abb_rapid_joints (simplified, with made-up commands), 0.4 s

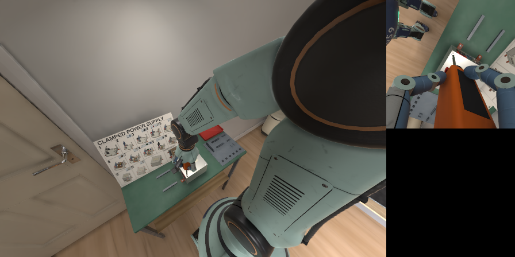R joints -5 -2 142 0 36 5, 279 27 231, 1 1 -100, 100 0 1, 33, tips 0 -15 144, 26 15 145, -25 15 145. Torso joints 317. Base. Camera 34 165 769, 56 -39 -73, -57 -82 0
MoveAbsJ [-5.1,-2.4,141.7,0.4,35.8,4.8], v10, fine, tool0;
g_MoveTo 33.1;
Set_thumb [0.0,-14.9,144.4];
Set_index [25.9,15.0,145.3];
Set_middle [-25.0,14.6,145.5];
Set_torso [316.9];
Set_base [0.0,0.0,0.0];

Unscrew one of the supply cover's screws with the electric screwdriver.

MoveAbsJ [-5.0,-1.8,142.1,0.5,34.8,4.6], v10, fine, tool0;
g_MoveTo 18.2;
Set_thumb [0.0,2.1,135.4];
Set_index [-14.2,-1.9,119.3];
Set_middle [15.9,-1.5,118.5];
Set_base [-0.2,0.1,0.0];
